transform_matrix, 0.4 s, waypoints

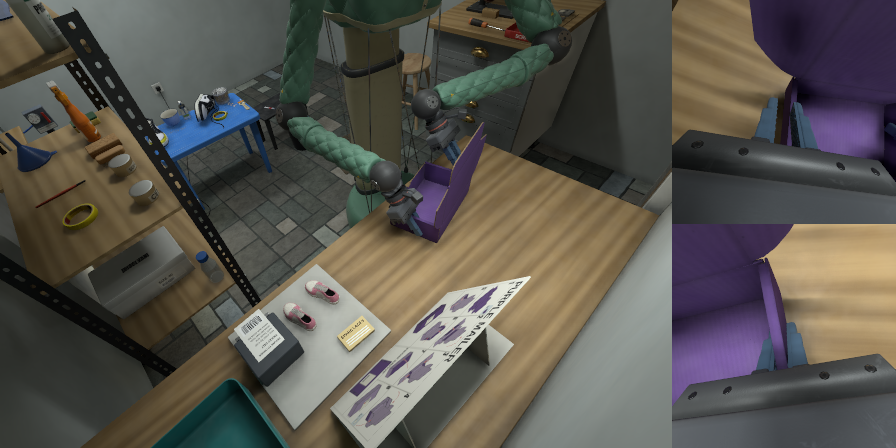R 695 -297 26, 48 28 -83, 51 -86 0, 9. L 567 -73 107, 56 26 -78, 43 -90 1, 18. Base. Camera 1234 -706 860, -63 18 -76, 41 90 -13
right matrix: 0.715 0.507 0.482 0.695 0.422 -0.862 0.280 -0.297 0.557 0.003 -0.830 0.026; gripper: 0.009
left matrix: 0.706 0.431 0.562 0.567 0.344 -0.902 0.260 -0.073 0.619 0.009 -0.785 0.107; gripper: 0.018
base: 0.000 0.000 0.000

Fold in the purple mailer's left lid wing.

right matrix: 0.700 0.505 0.504 0.697 0.407 -0.863 0.299 -0.293 0.586 -0.004 -0.810 0.010; gripper: 0.006
left matrix: 0.684 0.183 0.706 0.552 0.137 -0.983 0.122 -0.033 0.716 0.013 -0.698 0.117
